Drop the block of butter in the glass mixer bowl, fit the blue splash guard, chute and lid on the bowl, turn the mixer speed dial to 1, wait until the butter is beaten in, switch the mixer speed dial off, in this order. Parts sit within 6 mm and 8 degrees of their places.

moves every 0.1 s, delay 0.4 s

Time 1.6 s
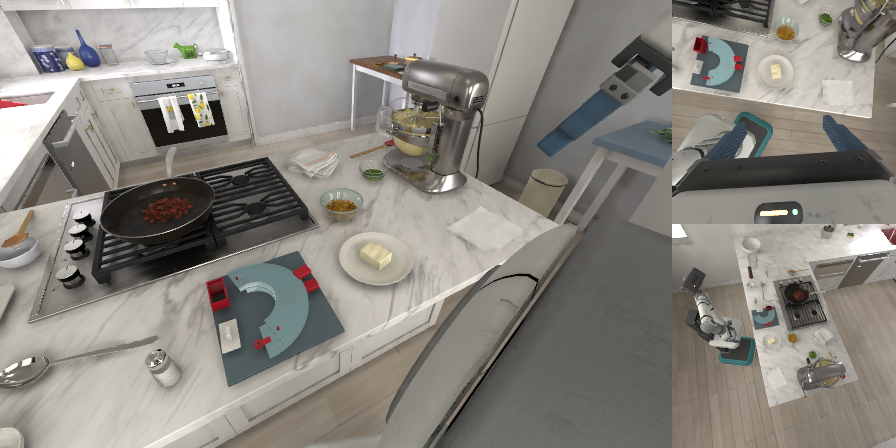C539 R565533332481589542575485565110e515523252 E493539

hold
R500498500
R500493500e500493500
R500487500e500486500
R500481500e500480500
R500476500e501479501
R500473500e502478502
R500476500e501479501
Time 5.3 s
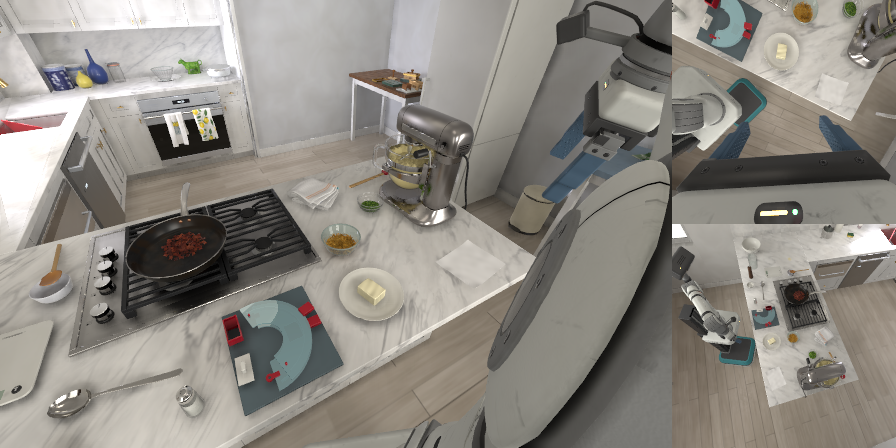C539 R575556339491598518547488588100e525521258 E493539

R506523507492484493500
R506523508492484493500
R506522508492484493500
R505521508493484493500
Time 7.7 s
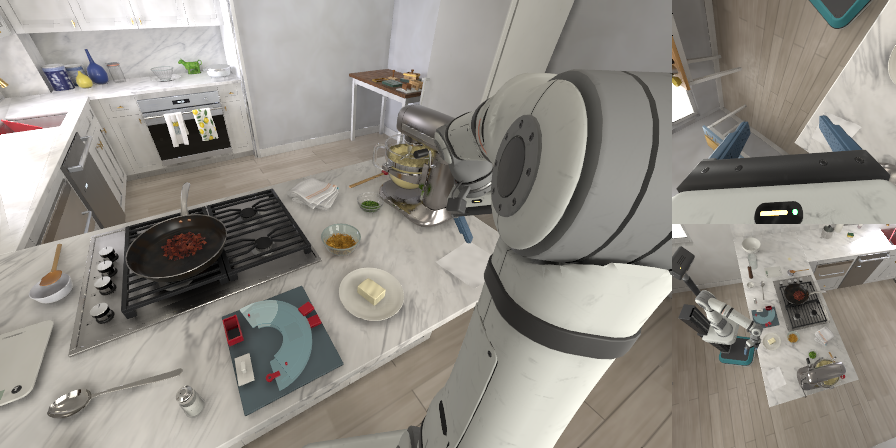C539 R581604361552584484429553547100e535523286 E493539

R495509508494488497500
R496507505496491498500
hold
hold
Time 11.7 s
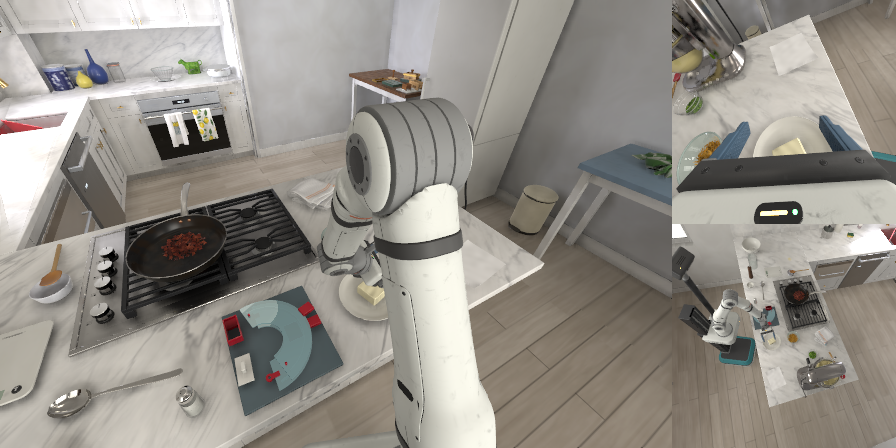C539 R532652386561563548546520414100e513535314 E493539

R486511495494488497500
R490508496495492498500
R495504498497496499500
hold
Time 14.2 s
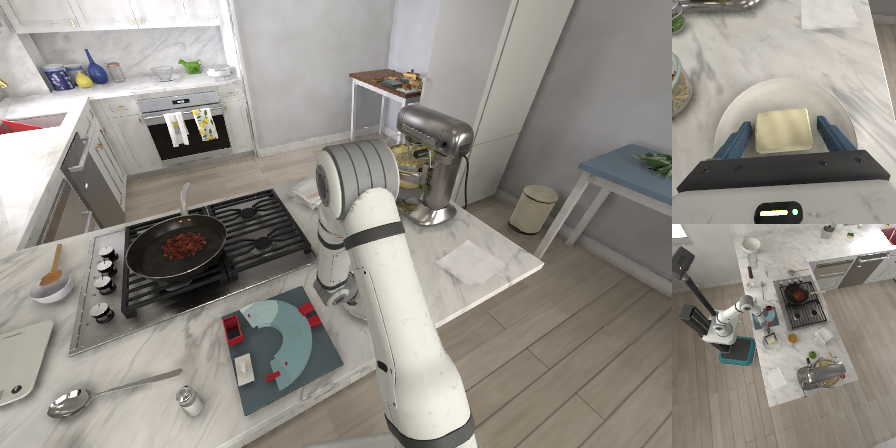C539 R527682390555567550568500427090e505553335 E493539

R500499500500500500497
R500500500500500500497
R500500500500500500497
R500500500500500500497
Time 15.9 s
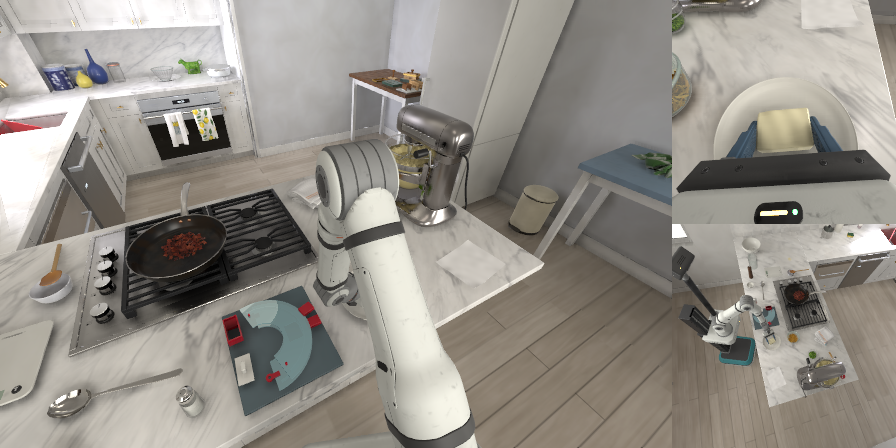C539 R527681390555567550568500427068e505553335 E493539

R500500500500500500497
R500497500500500500497
R500486500500500500497
R501471499501500500497
R501456495501500500497
R501447490500500500497
R501445484500500499497
R502446478501500499497
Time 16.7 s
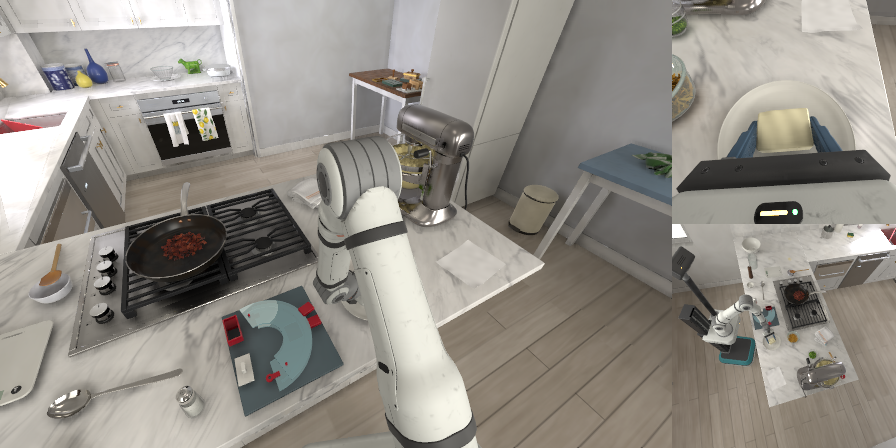C539 R527676390555567551568500427068e507549331 E493539

R502447476501500499497
R503448475501500499497
R503449475501500499497
R502452477501500499497
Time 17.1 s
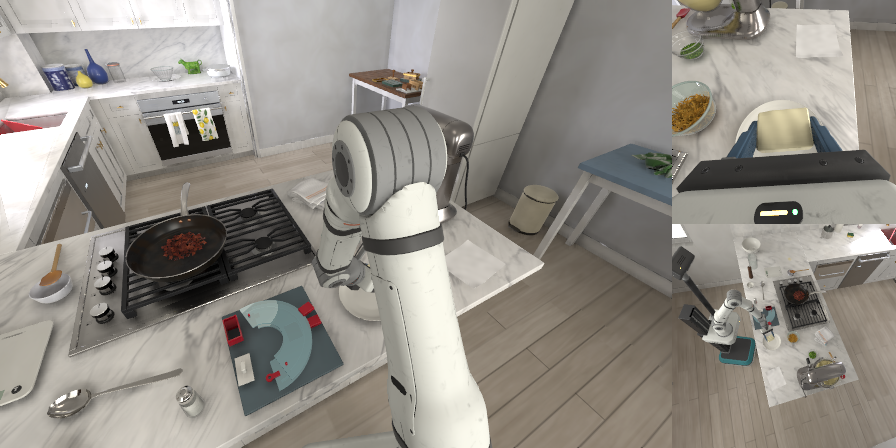C539 R528654384555566551568500427068e513534312 E493539

R502461482501500499497
R502473487501501499497
R501486494500501499497
R500495499500500499497
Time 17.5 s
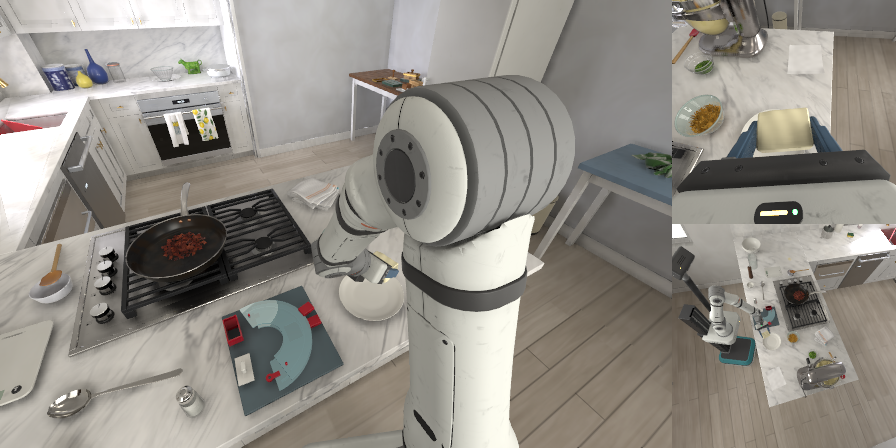C539 R529633374555565552569500427068e522524288 E493539

R500499501500500500497
R500500500500500500497
R500500500500500500497
R500500500500500500497
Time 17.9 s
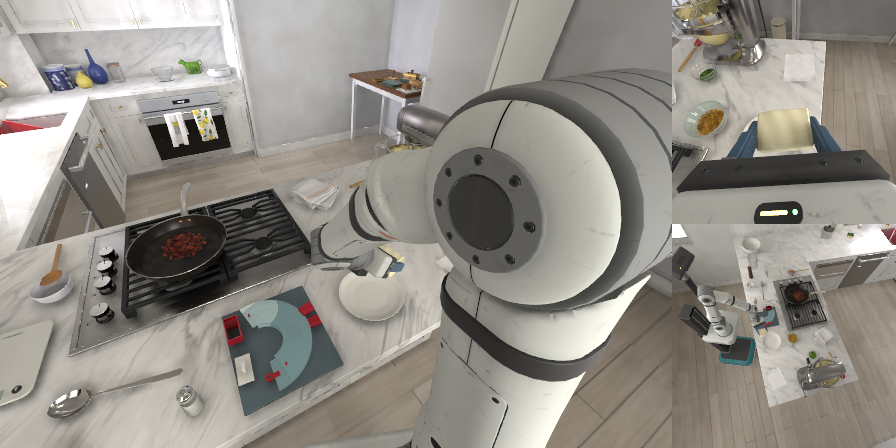C539 R529626370556564552568500427068e525522280 E493539

R500499500500500500497
R500499500500500500497
R500499500500500500497
R500500500500500500497 B500500503
R500500500500500500497 B501500507
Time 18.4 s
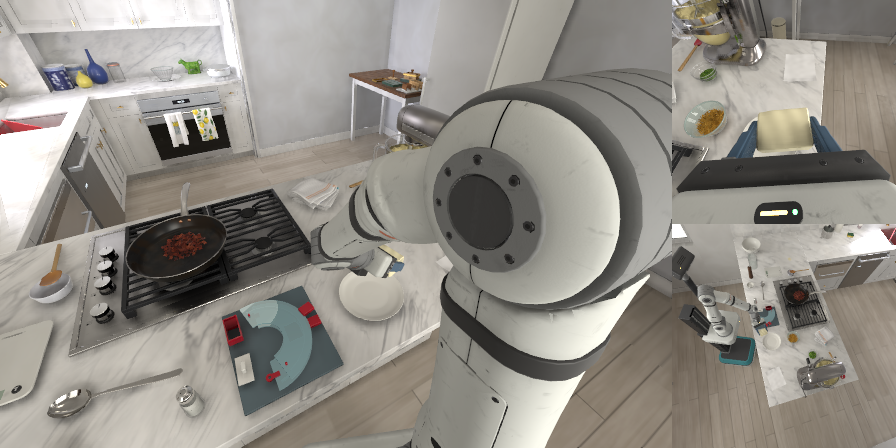C539 R529626370556565552568500427068e525522280 E493539

R500500499500500500497 B501500514
R500500500500500500497 B502500523
R499499499500500500497 B502500531
R499499500500500500497 B503500538
B503501545
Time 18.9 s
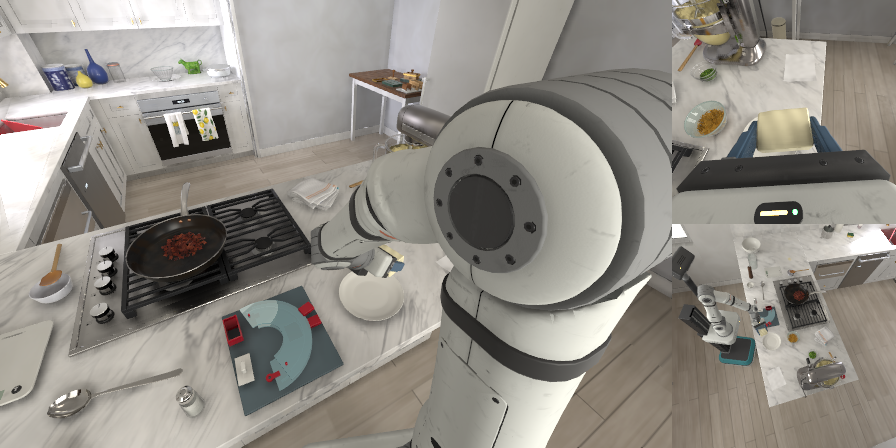C539 R529626370556565552568500427068e525522280 E493539

R500500500500500500497 B504501553
R499500500500500500497 B505501561
R499500500500500500497 B506502568
R499500500500500499497 B506502573
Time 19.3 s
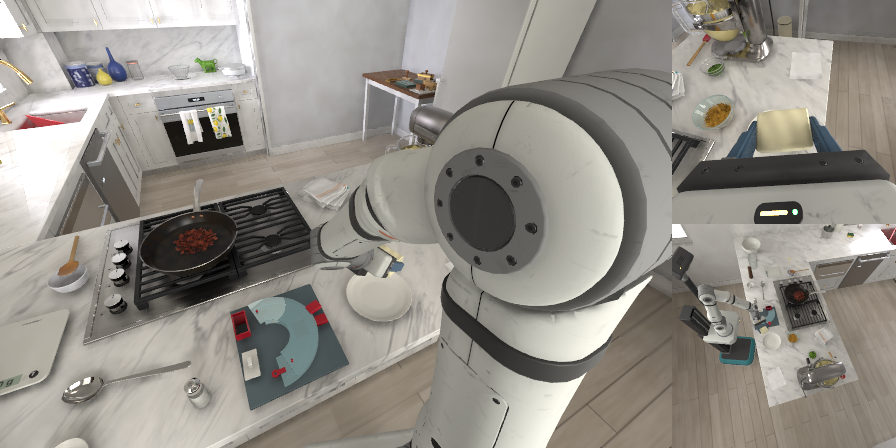C539 R529626370556565552568500427068e525522280 E493539

B506502579
R500499499501500500497 B507503584
B507504590
R499500501500500500497 B506504596
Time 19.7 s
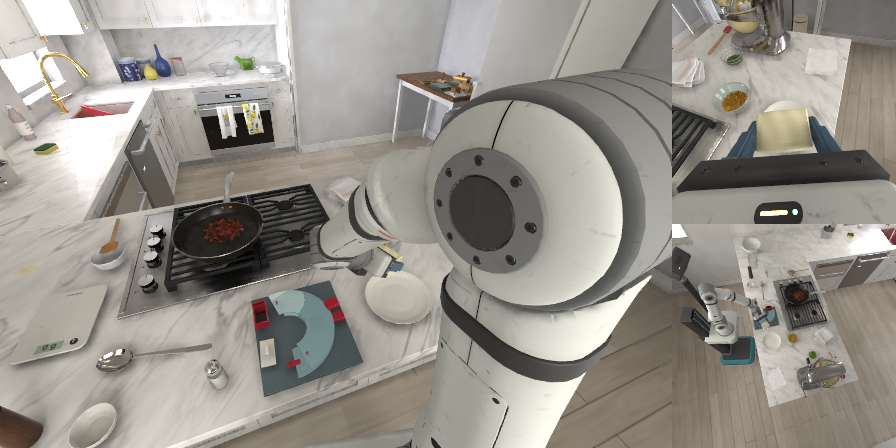C539 R529626370556565552568500427068e525522280 E493539

R501499499 B506505600
B507508602
B507508605
R499501500500500500497 B506507608
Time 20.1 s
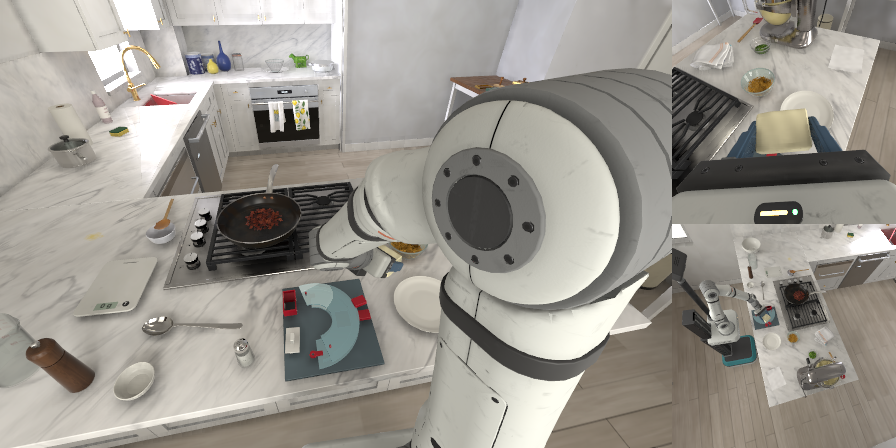C539 R529626370556564552568500427068e525522280 E493539

R502499497 B508509609
R500499499500499500497 B511514604
R495501504499499499497 B510511602
R501500501500500500497 B507507600
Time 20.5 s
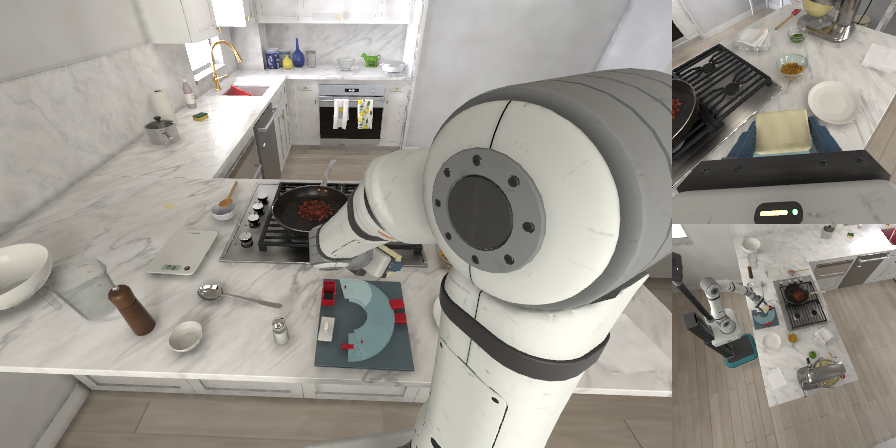C539 R529626370556564552568500427068e525522280 E493539

R507497494501500501497 B510512603
R498500500500500500497 B513517594
R491504507499500499497 B508510588
R507498496501500500497 B509509597
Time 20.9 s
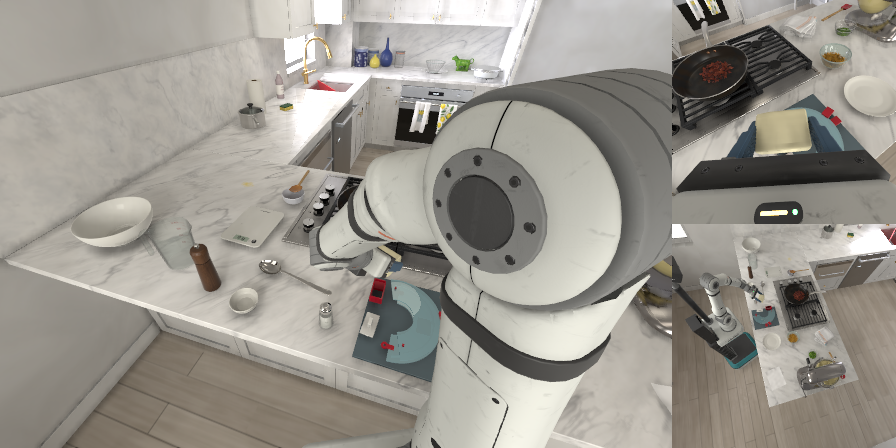C539 R528626370556565552569500427068e524522281 E493539

R506496494501500501497 B512516591
R490503507499500499497 B510515589
R497501502500500500497 B507510589
R511495492501500501497 B511514590
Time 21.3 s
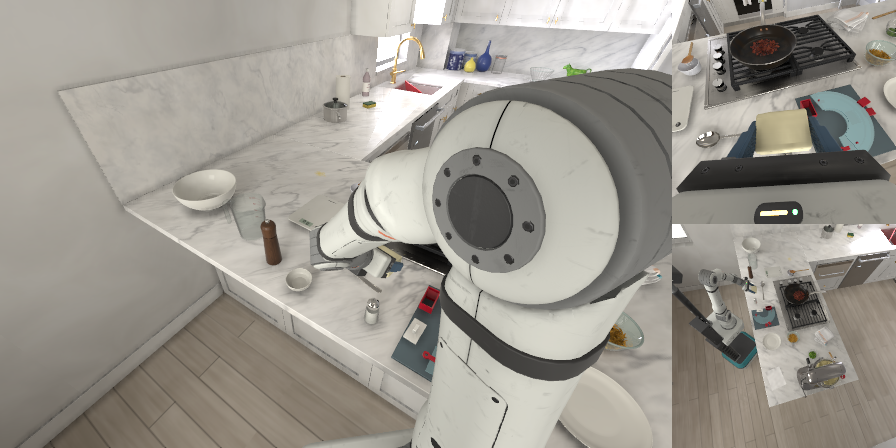C539 R528626370556564553569500427068e523522281 E493539

R500500501500500500497 B513520580
R488504508499500499497 B509513573
R505499498500500500497 B507511575
R509495493501500501497 B509516574
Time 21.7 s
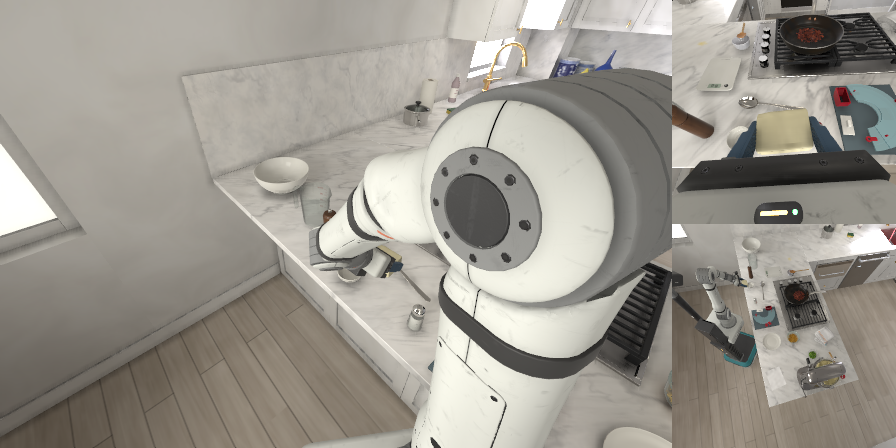C539 R528625371555564553569501427068e520522283 E493539

R494501504500500499497 B508518571
R493503504499500499497 B504513566
R509497494501500501497 B504514572
R503497496501500501497 B506519563
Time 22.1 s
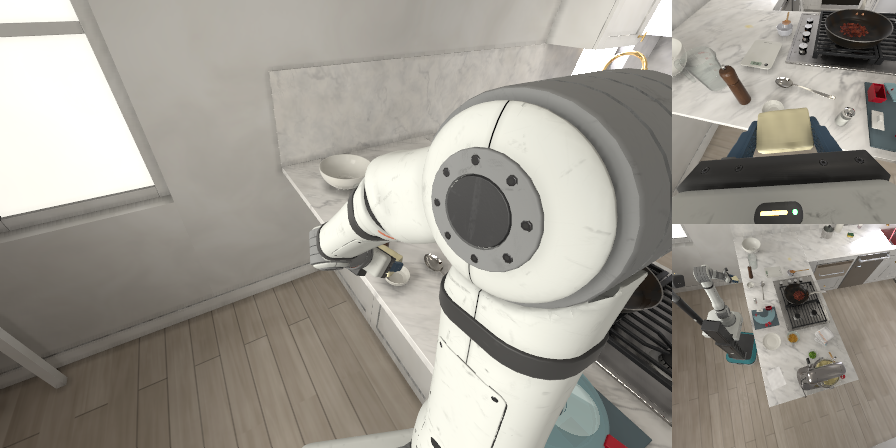C539 R527625371555564553569501427068e520522283 E493539

R491503507499500499497 B503517557
R501501501500500500497 B501515557
R508497494501500501497 B503518556
R498500501500500500497 B504520547
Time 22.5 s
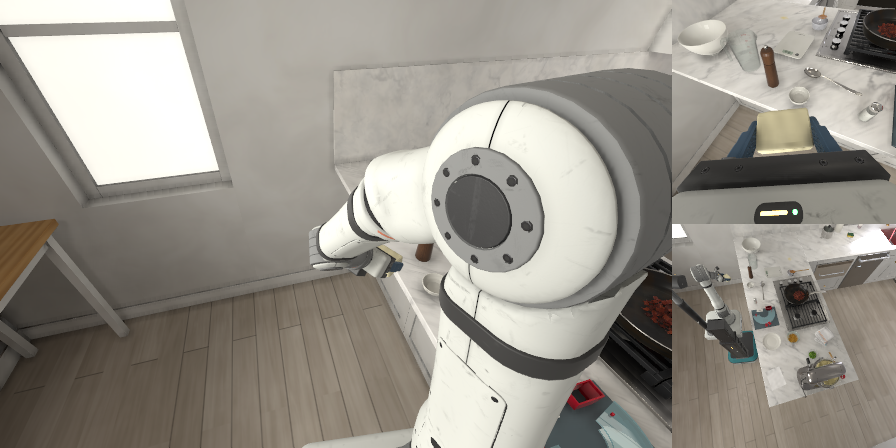C539 R528625370555564553569500427068e525522280 E493539

R494502505499500499497 B501518540
R505498498500500500497 B500517538
R504497496501500501497 B501520534
R496501502500500500497 B502520531
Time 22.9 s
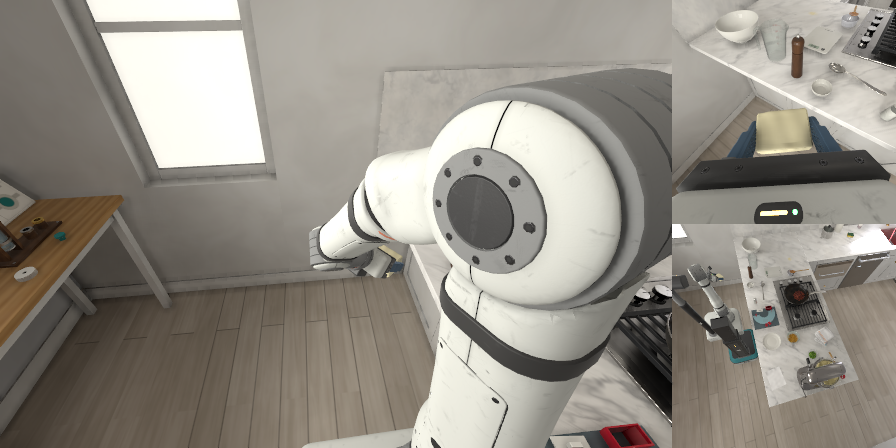C539 R529626370556564552569500427068e527522280 E493539

R498501502500500500497 B501519527
R504498497500500500497 B503520521
R501499499500500500497 B502521512
R498501502500500500497
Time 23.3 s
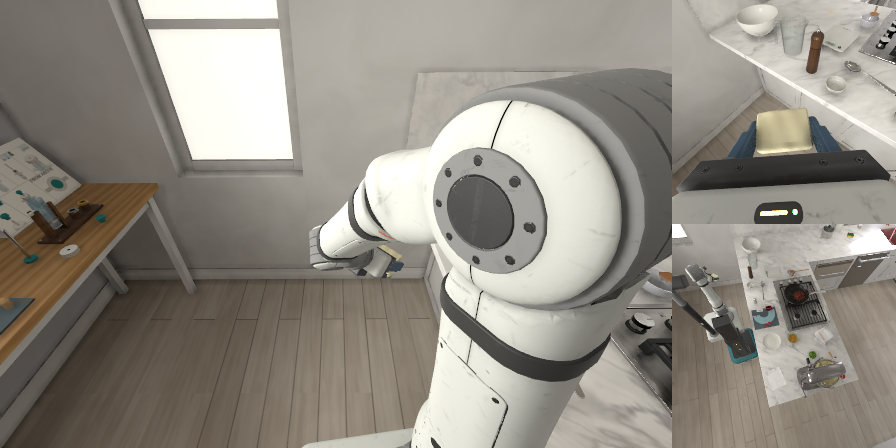C539 R529626370556564552569500427068e526522279 E493539

R501500500500500500497
R502499499500500500497
R499500500500500500497
R499500501500500500497
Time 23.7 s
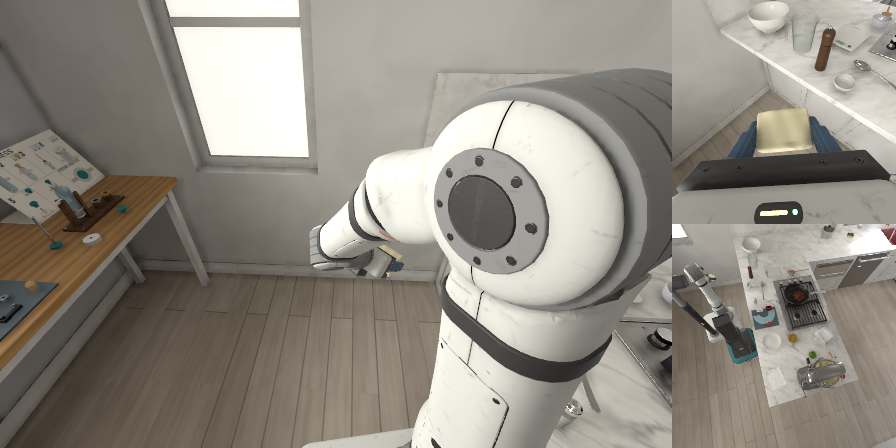C539 R529626370556564552569500427068e526522280 E493539

R501499500500500500497
R501499499500500500497
R500500500500500500497
R499500500500500500497
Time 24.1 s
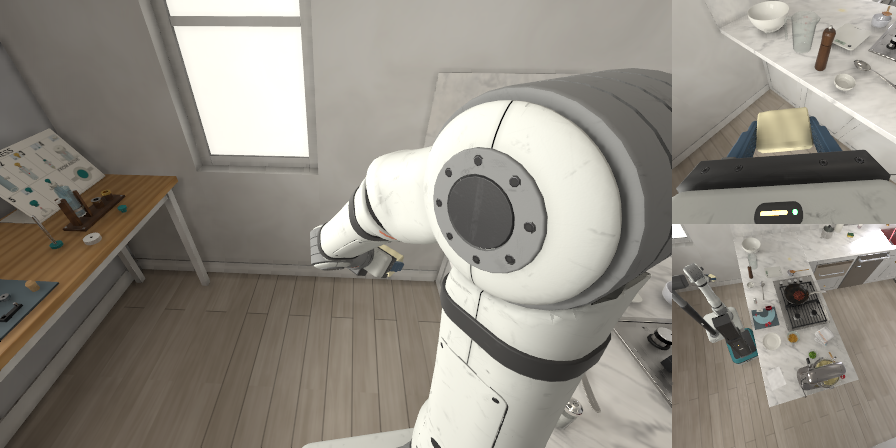C539 R529626370556564552569500427068e525522280 E493539

R500500500500500500497
R500500500500500500497 B500500500
E488501
R500499499500500500497 E463502
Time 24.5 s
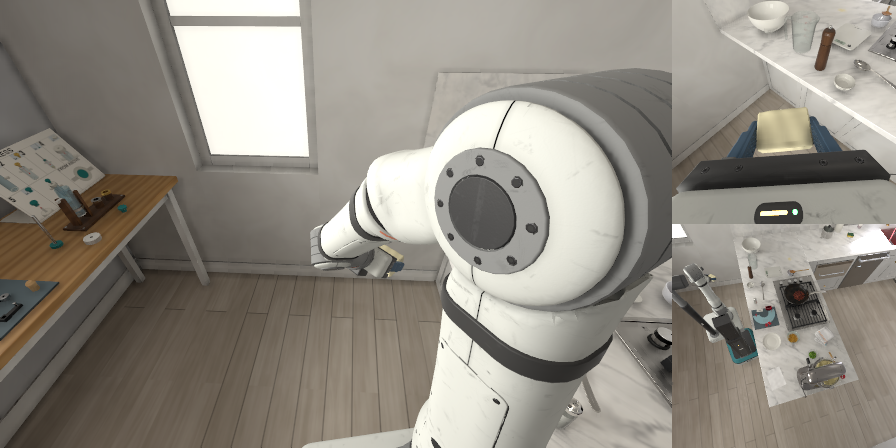C539 R529626370556565552568500427068e525522280 E493539

R500499500500500500497 E429503
R500500501500500500497 E395505
R501499499500500500497 E369506
R501499499500500500497 E354507
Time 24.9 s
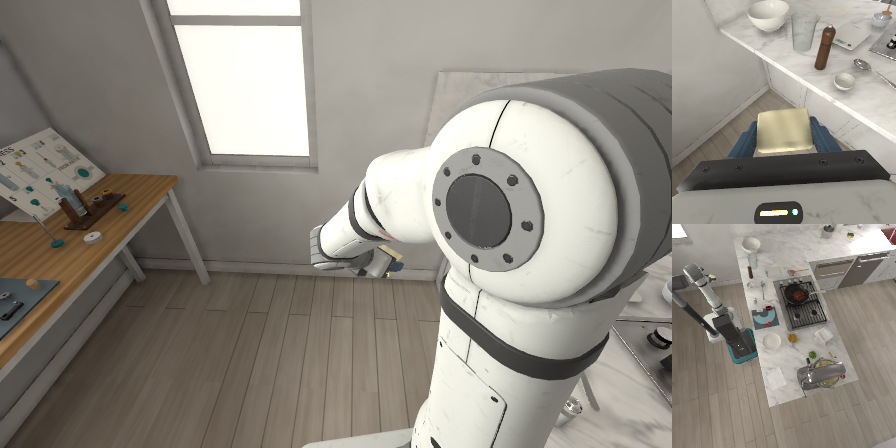C539 R526626371554565554570500429068e524522282 E492539

R500500501500500500497 E353507
E365507
R500499500500500500497 E389505
R501499499500500500497 E423504
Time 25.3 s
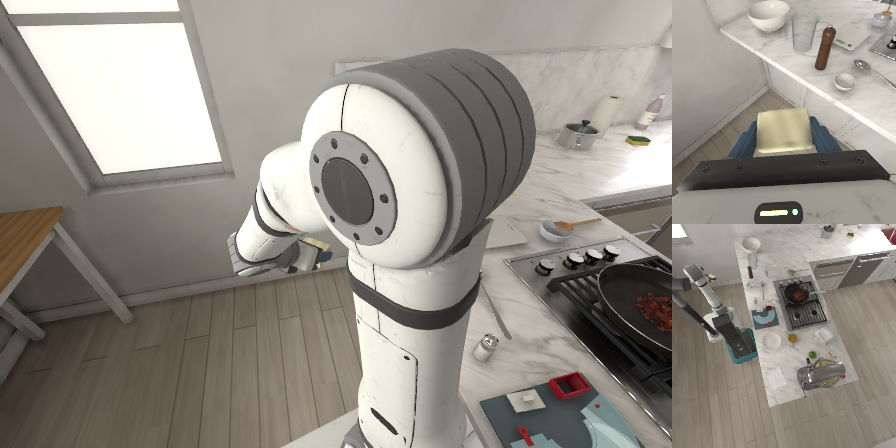C540 R464625369527565571593500464068e500522287 E467540

R501499500500500500497
R500500500
hold
hold
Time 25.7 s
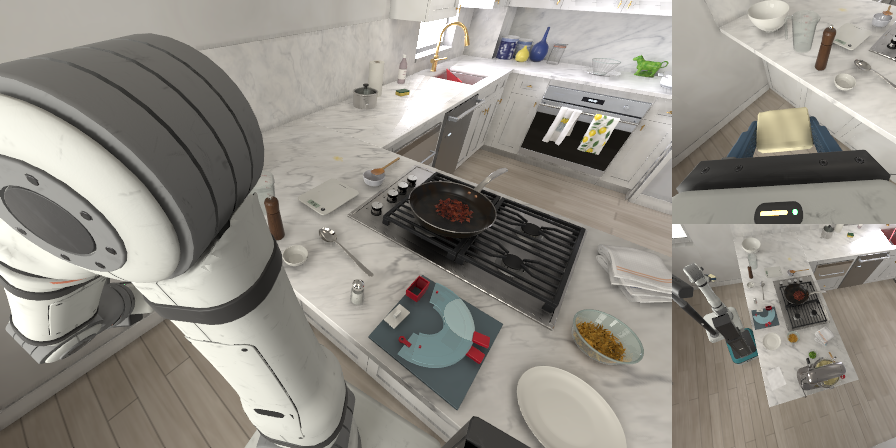C542 R396625331486565575598500518068e469521279 E436542

R500499500500500500497
R500499500500500500497
hold
R500500499 B498500499
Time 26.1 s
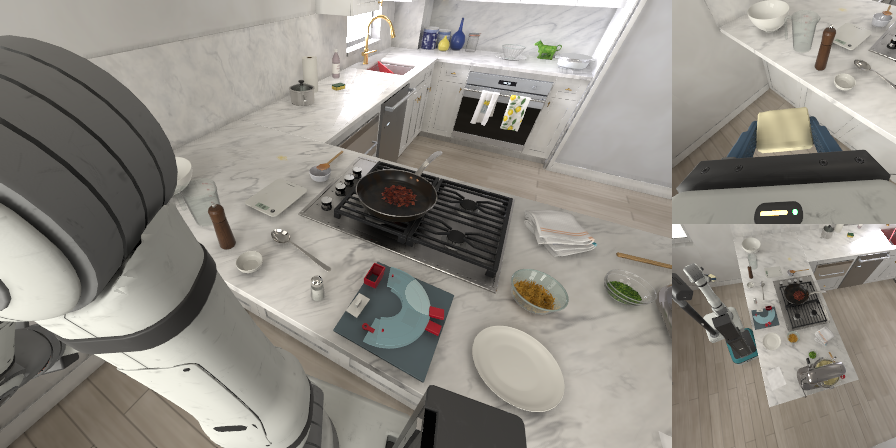C542 R386624320479565573596500528068e464521275 E430542

B492500499
B483500499
B474500501
R503498499500500501497 B466499504
B459499506
R501499500500500500497 B454499506
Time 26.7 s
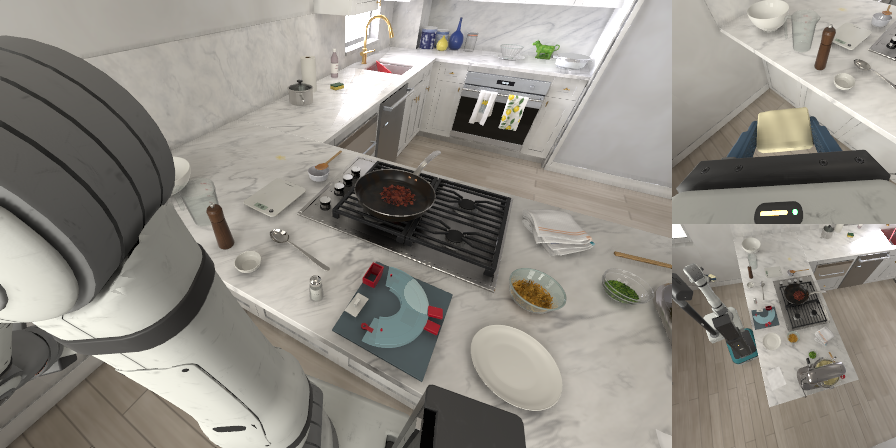C542 R386625319479565573596500528068e466521275 E430542

B449498507
R500500500501500500497 B446498508
B445498507
R501499499 B446498507
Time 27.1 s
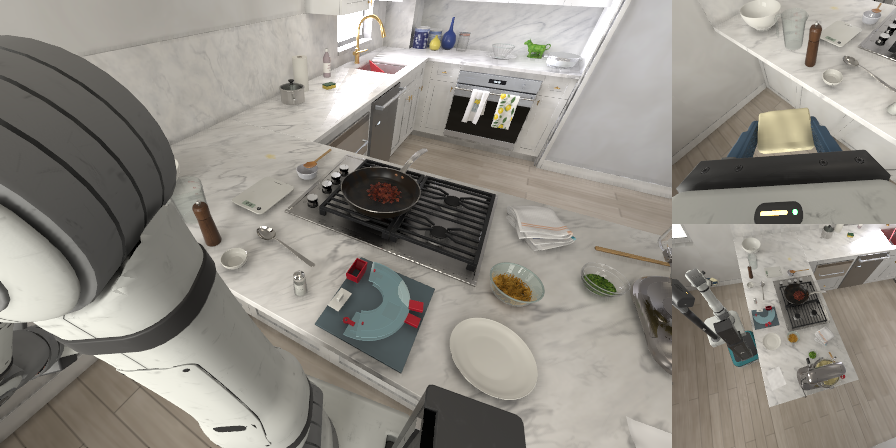C542 R386625319478565573596500528068e467521274 E430542

B448498507
R500500500500500500497 B452498506
B458498504
B465498503
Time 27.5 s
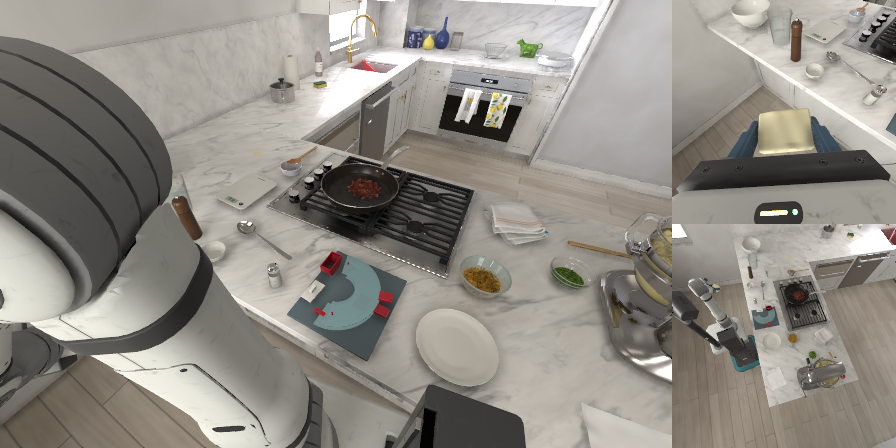C542 R386625319478564574596500528068e466521274 E430542

R498500501500500500497 B473497501
R498500501500500500497 B481497500
R499500500499500500497
R499500500499500500497 B494497496
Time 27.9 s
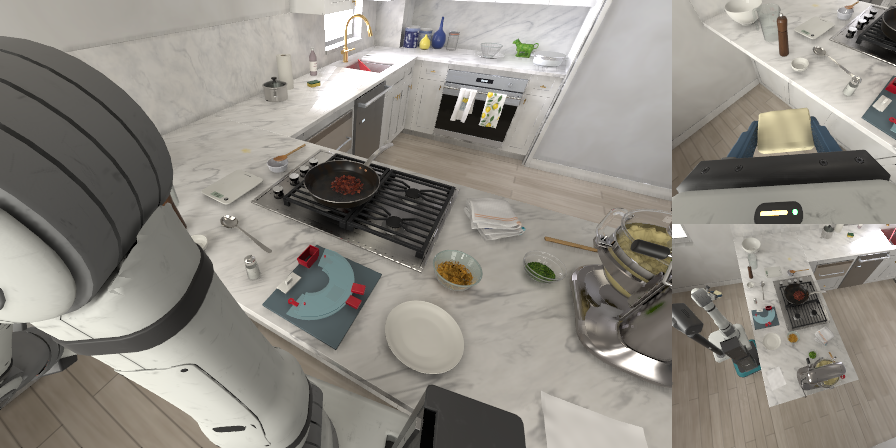C542 R386624319478564574596500528068e465521275 E430542

R498500501500500499497 B489497493
B481497488
R503499499500500501497 B473498482
R501499499500500501497 B465498475
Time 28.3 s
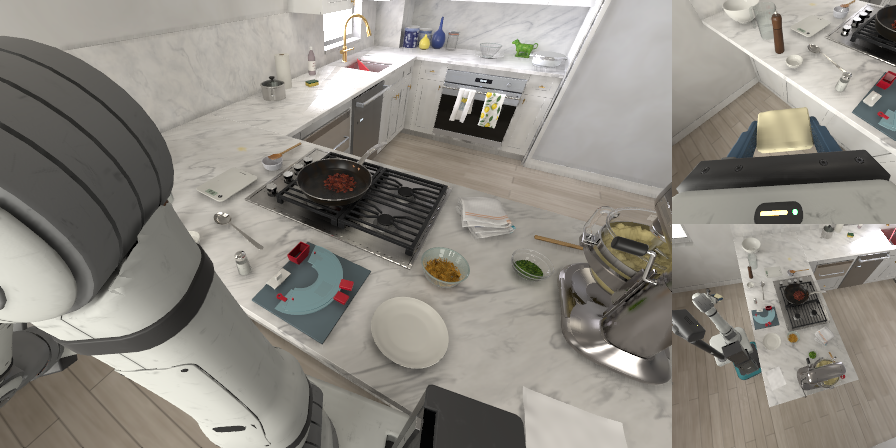C542 R386625319478565573596500528068e465521275 E430542

R501499500 B458499466
R502499500500500500497 B452500459
R502499500500500500497 B448501454
B445502452
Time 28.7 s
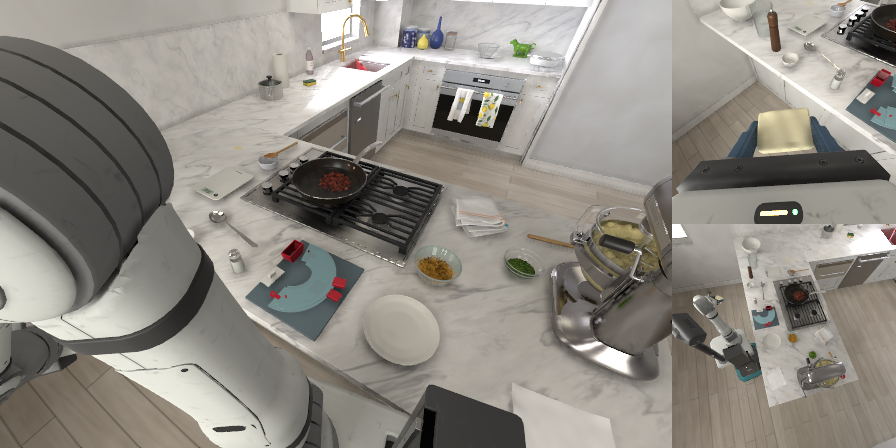C542 R386625319478565573596500528068e467521275 E430542

R500500500500500500497 B444503451
R501500500 B445503452
R501500500500500500497 B449504455
R500500500500500500497 B454504458
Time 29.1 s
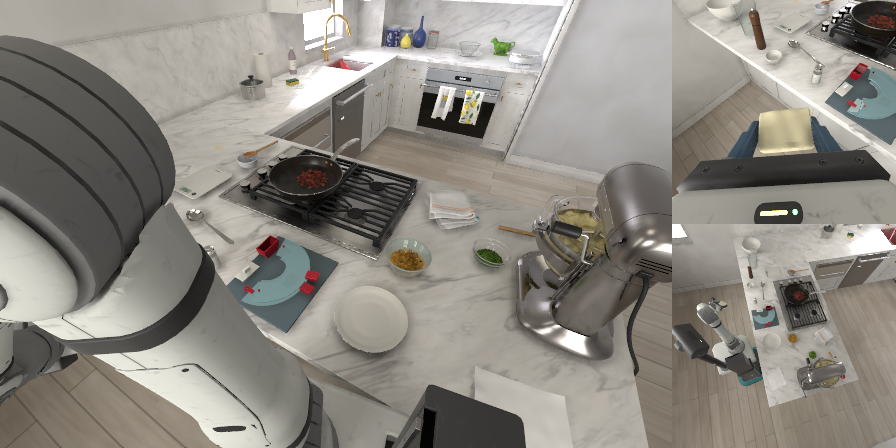C542 R386625320479565573596500528068e467521275 E430542

R498500500 B459505462
B466505468
B475505476
B484506485
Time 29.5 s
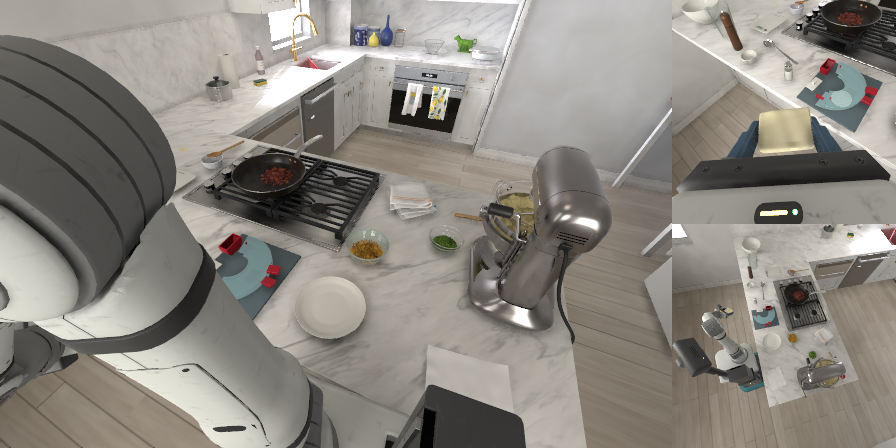C542 R386625320479565573596500528068e464521275 E430542

R499500499 B492506493
R499500499500500500497
hold
hold
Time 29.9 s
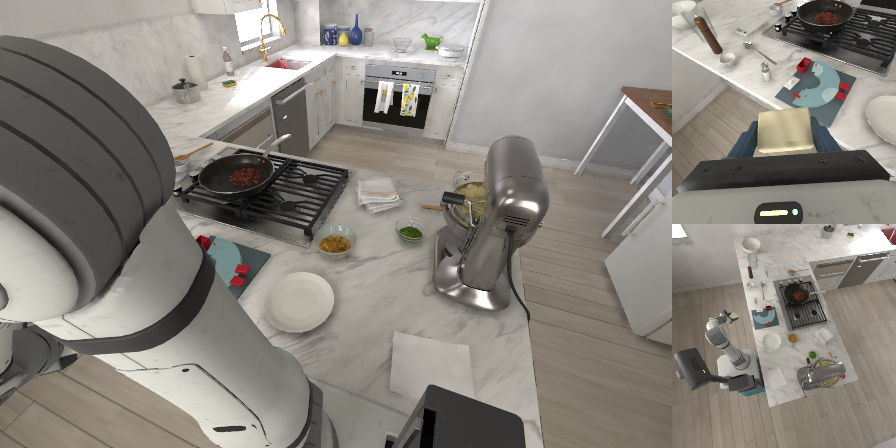C542 R386624320478565573596500528068e465521275 E430542

R500500500500500500497
hold
hold
R512498510500503499500 B500500500
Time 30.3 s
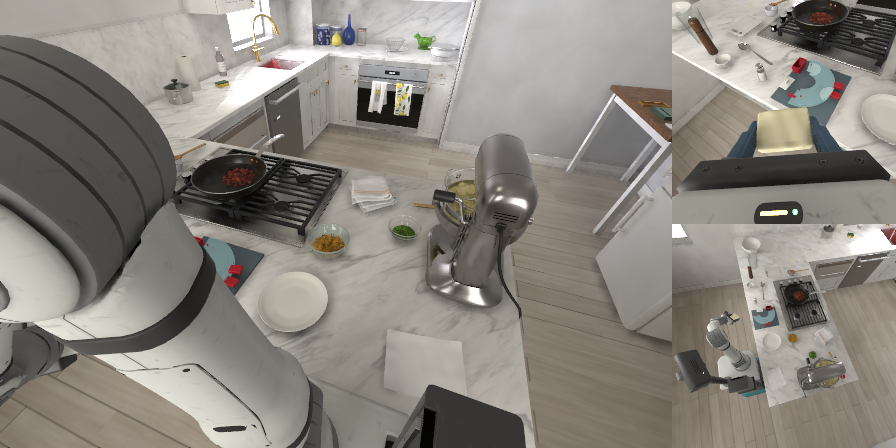C542 R386624319478565573596500528068e465521275 E430542

R525497520501507499500
R537496529501511498500
R544495534501514498500
R547495537501516497500
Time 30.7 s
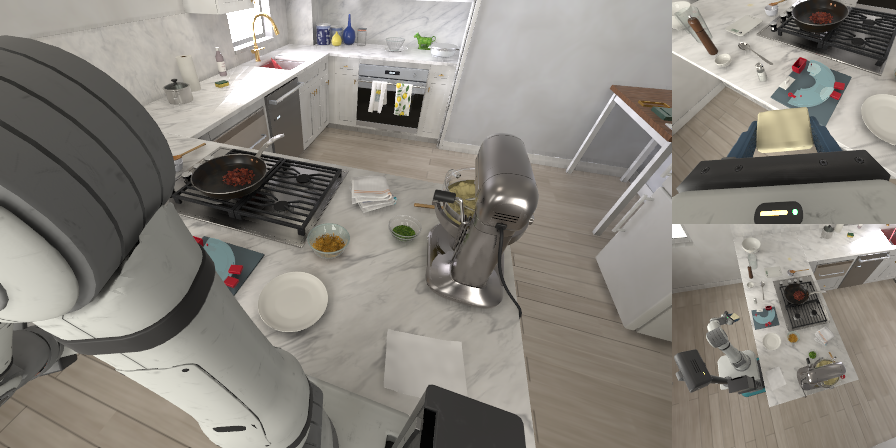C542 R387624321480565573596500527068e466521276 E430542

R549494537501517497500
R549494536501518497500
R550494535501518497500
R550495535501519497500
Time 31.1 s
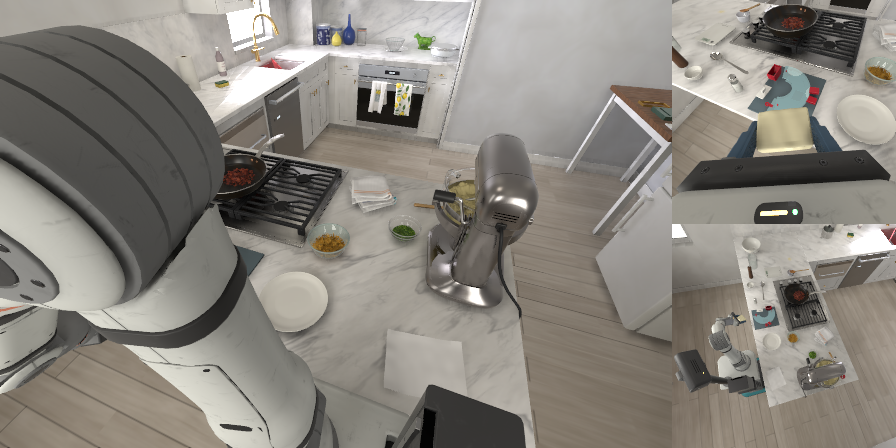C542 R407623336498565576600496506068e472520277 E430542

R550495534500520498500
R549495533500521498500
R549495533500520497500
R548495532500520497500
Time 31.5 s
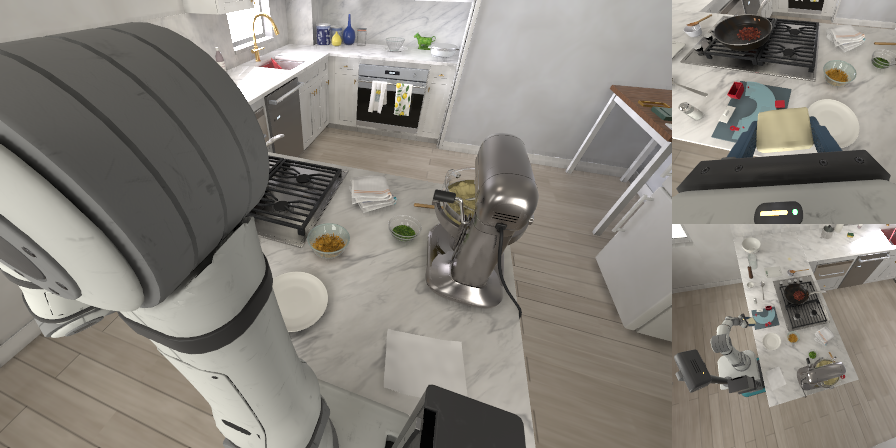C542 R427621351520564574598493480068e476520277 E430542

R548495531500521497500
R548494530500521498500
R548495530499520498500
R549495531499520498500
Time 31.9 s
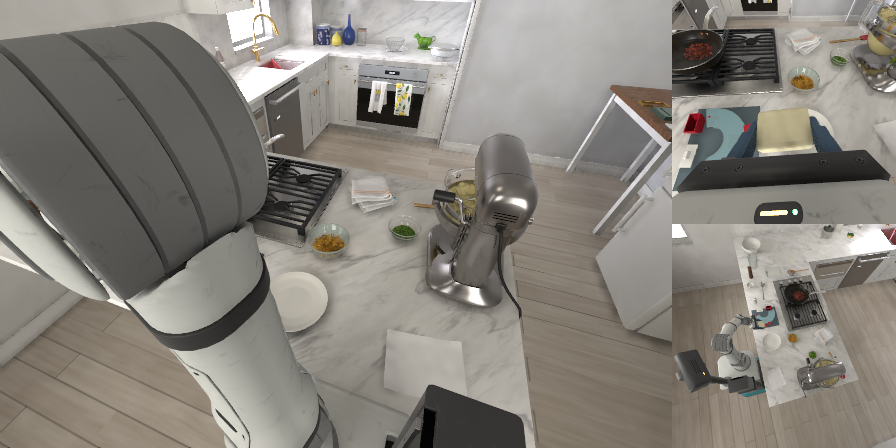C542 R447619365542564564588490453068e475520279 E430542

R549495531499520498500
R549495531500519498500
R550495530500519499500
R550495530500518499500
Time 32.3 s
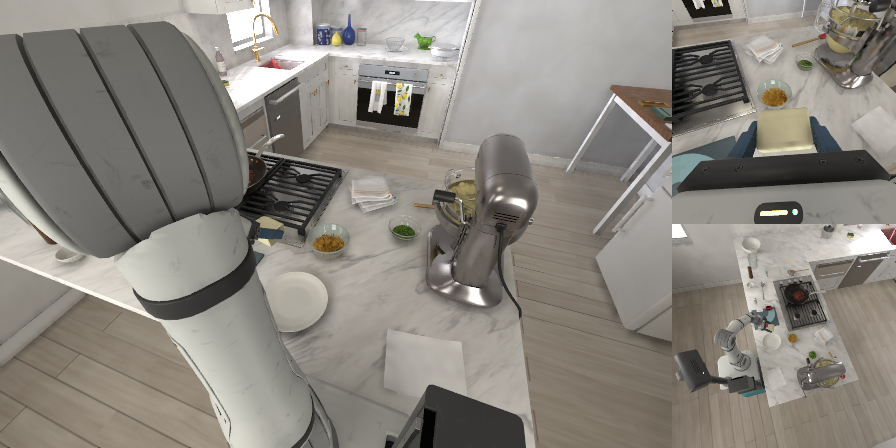C542 R467617377560564548570487430068e472521287 E430542

R550495530500517499497
R549495530500517499500
R549495530500516500497
R550496529501515500500
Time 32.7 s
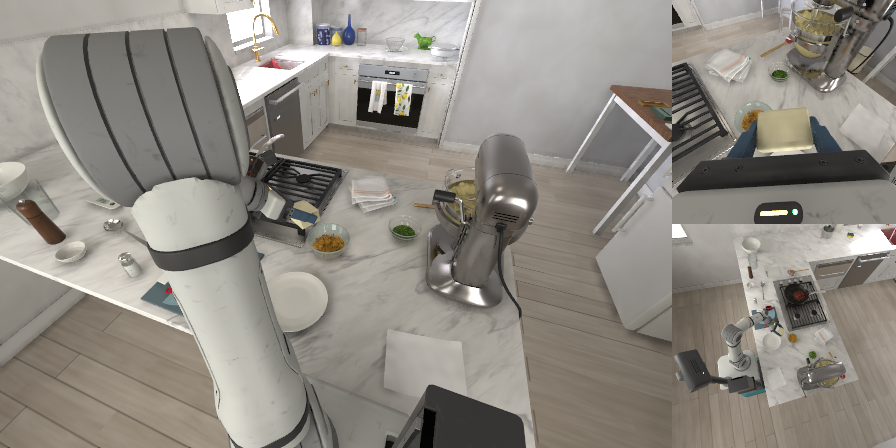C542 R485615388570564532552486416068e471523299 E430542

R551496529501515500497
R550496528501514500497
R550496528502513501497
R551496527502513501497
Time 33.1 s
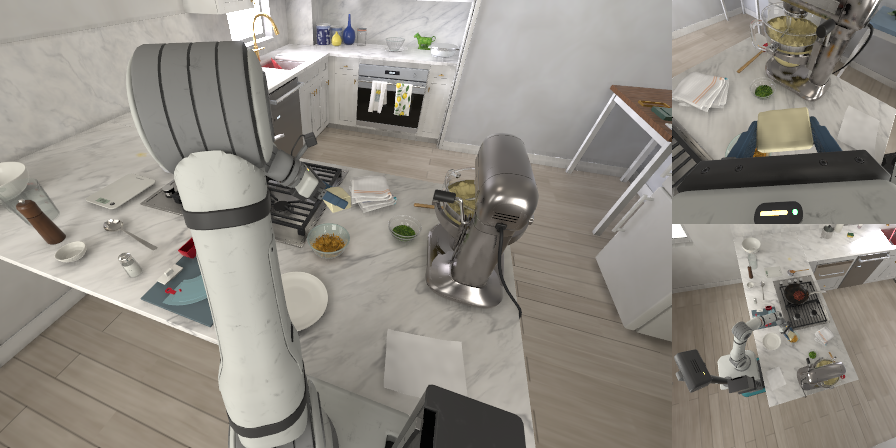C542 R509614401576564513528486405068e474527313 E430542

R551496526503513500497
R551497526503512500497
R551497526503511501497
R552497524504510501497
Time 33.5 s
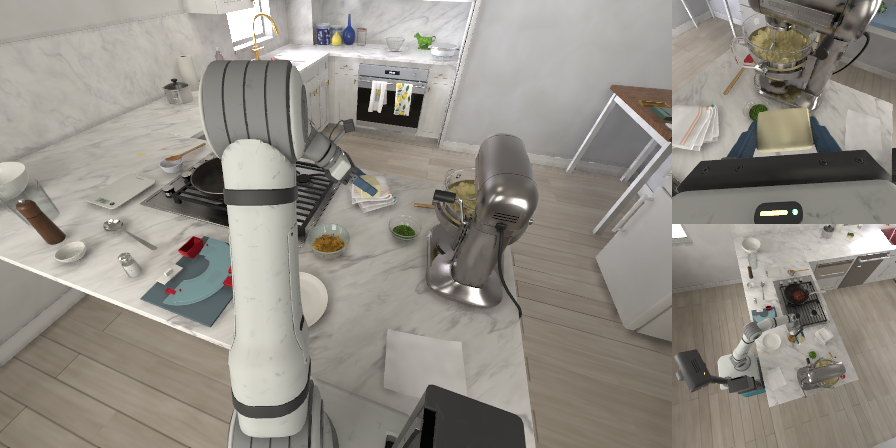C542 R527612412576565501512488401068e480534327 E430542

R552497523504510501500
R551497522505510501497
R548498520505509501497
R540498515504506501497
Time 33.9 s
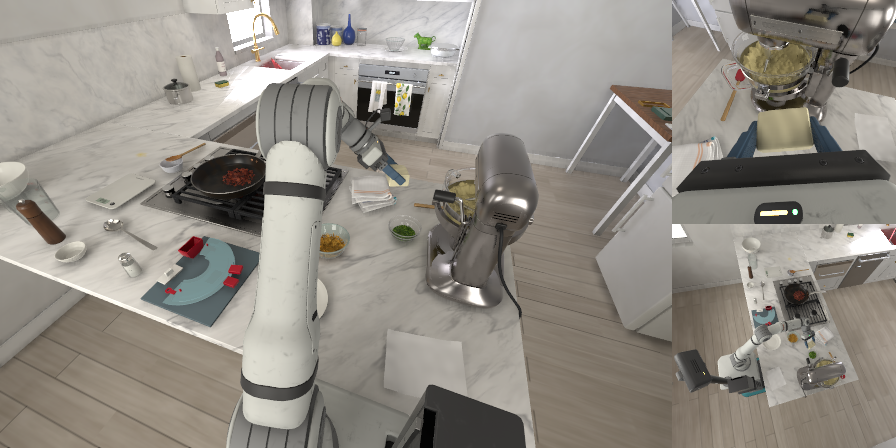C542 R548611422574567491495492400068e490544340 E430542

R528499510503504500497
R514498505502502499497
R504499502501501499497
R500499500501500500497
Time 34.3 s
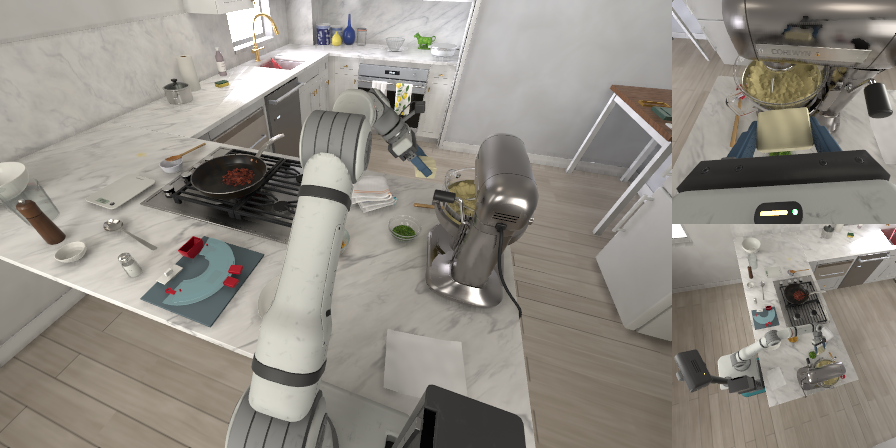C542 R569611430570570486482498402068e500556350 E430542

R500499500500500500497
R500499500500500500497
hold
R500500500500500500497
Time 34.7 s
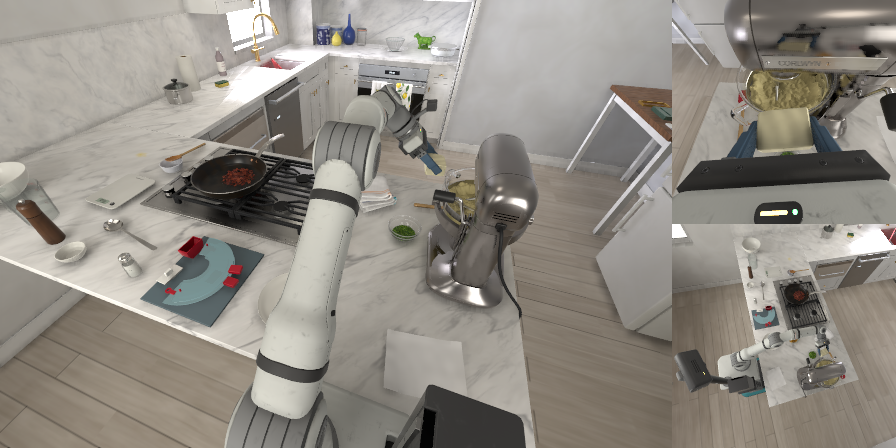C542 R572610431570570486480500402068e503559352 E430542

R500499499500500500497
R502500499
R512504496500500500497
R525509492500500500497
R536513488
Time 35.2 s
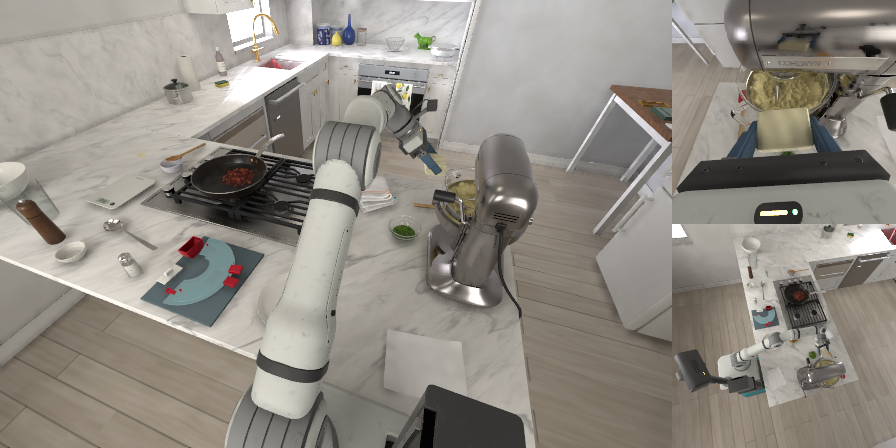C542 R572610432570570486480500402068e503559352 E430542

R539515487
R532518489
R523522492500501499500
R513522495
